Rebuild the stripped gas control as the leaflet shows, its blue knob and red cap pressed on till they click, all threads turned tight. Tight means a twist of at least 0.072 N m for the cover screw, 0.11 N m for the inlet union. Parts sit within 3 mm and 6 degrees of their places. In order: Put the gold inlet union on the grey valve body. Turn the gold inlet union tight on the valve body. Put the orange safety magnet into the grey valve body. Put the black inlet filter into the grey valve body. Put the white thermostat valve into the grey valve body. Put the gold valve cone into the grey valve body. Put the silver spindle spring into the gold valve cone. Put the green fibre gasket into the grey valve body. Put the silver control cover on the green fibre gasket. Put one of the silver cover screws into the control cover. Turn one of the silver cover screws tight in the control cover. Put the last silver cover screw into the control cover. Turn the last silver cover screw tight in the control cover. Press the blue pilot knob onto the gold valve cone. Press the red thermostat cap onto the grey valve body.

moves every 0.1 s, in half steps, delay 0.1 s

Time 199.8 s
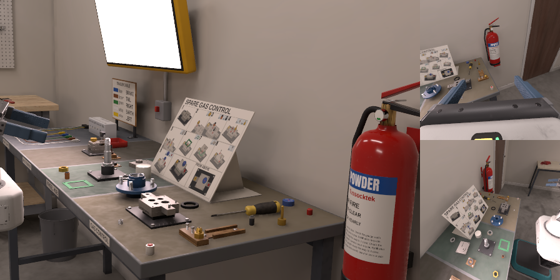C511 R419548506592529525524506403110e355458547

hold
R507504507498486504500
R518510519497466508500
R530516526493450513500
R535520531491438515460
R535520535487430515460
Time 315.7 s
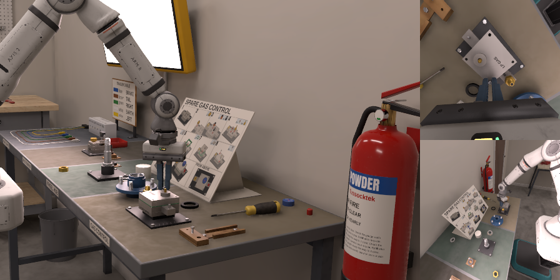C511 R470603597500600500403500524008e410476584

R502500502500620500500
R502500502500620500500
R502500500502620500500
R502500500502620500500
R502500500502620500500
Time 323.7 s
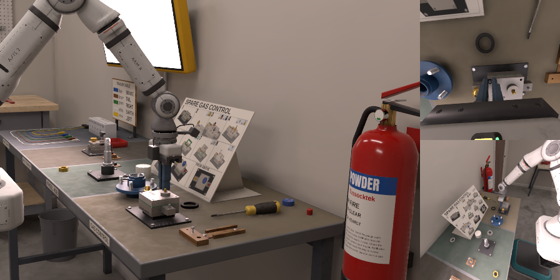C511 R470603597500600500547500412008e410476584

hold
hold
R500498500500448500510
R500498500500398500507
R500498498500382500500
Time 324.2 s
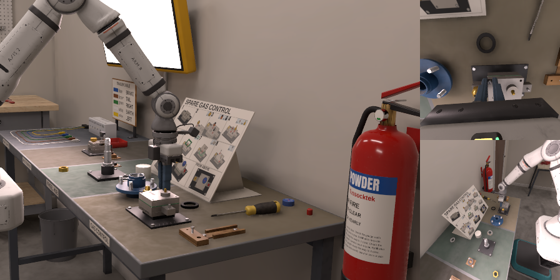C511 R470603597500600500564500423016e410476584

R500500500500382500500
R498500500500380500500
R498500500500380500500
R500500500500380498500
R500500500500380498500
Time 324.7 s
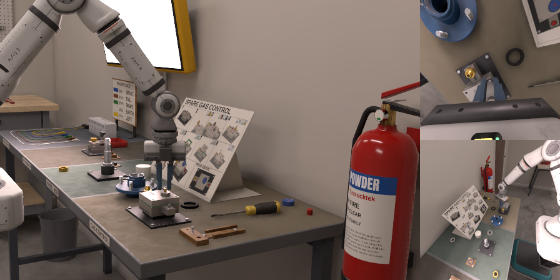C511 R470603597500600500597500524015e410476584

R500500500500380500500
R500500500500380500500
R500500500500382500500
R498498500498382500500
R500498500498380500500
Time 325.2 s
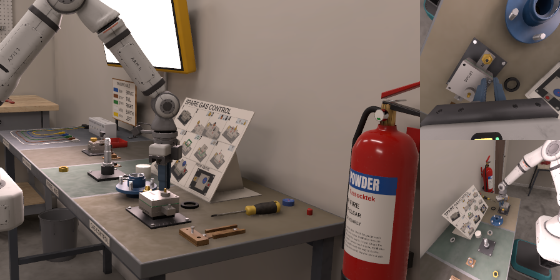C511 R470603597500600500520500598015e410476584

R500500500500380500500
R500500498500380500500
R500500498500380500500
R500500500500380500500
R500500500500380500500
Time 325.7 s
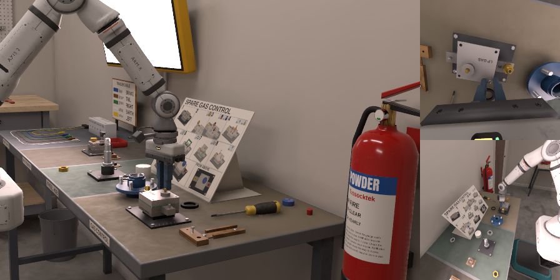C511 R470603597500600500420500560015e410476584

R500500500500380498500
R500498500500380498500
R498498500500380500500
R500500500500382500500
R500500500500382500500
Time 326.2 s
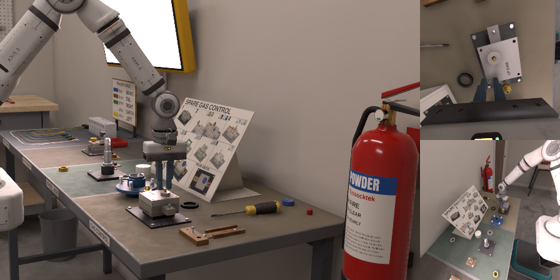C511 R470603597500600500411500454015e410475584

R500500500500380500485
R500500500500380498500
R500500500500396498500
R500498500500480500500
R500498500500570500500
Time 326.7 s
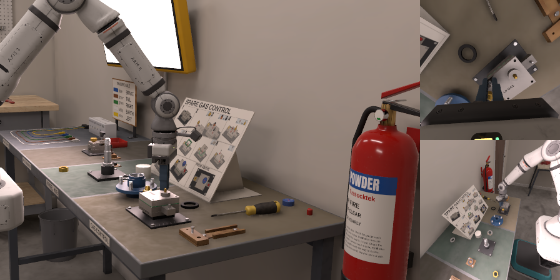C511 R470603597500600500489500401008e410476584

R500498500500612500500
R500500500500620500500
R500500500500620500500
R500500500500620500500
R500500502502620500500
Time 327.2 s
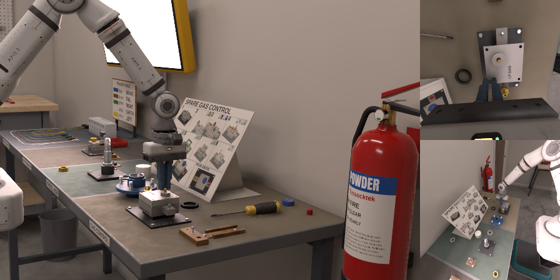C511 R470603597500600500409500459008e410476584

R500500502502618500500
R500500502500618500500
R500500502500620502500
R502498502502620500500
R502498502502620500500
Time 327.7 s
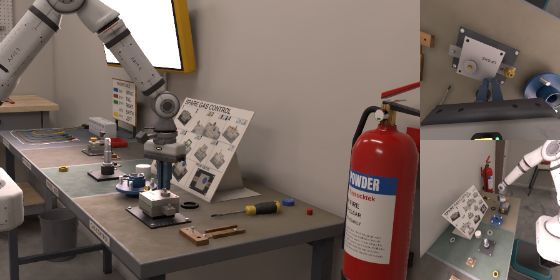C511 R470603597500600500423500564008e410476584

R502500500502620500500
R502500500500620500500
R502500500500620500500
R502500500500620500500
R502498500500620500500
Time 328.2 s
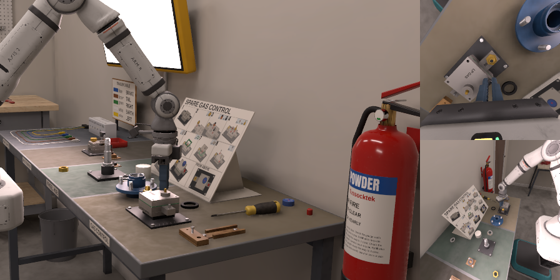C511 R470603597500600500525500597008e410476584

R502498500500620500500
R502498500500620500500
R502498500500620498500
R502498500500620498500
R502498498500620500500
